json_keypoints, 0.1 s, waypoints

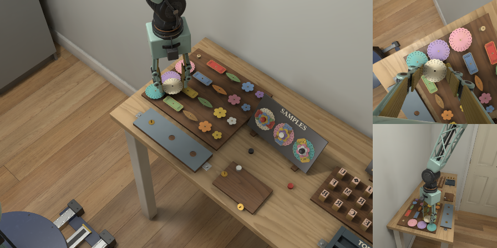R 758 -210 67, 2 0 -100, 82 -58 2, 68. Base. Camera 75 -903 1185, 43 40 -81, 67 -74 -1
{"arm": {"points": [755.8, -209.6, 186.7, 722.4, -184.3, 65.9, 794.4, -235.0, 67.5]}, "base": [0.0, 0.0, 0.000]}

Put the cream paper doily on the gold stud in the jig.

{"arm": {"points": [681.7, -228.4, 184.8, 645.2, -207.0, 64.9, 717.9, -250.4, 64.8]}, "base": [0.2, 0.0, 0.000]}
